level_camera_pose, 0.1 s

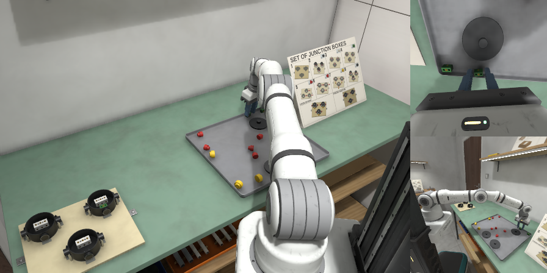R 195 791 1221, -9 99 10, -74 0 -67, 28. Base. Camera 824, 0 60 80, 100 0 0
R549698555491599510426500433028 B500500500

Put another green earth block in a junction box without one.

R549700555491599510426500433028
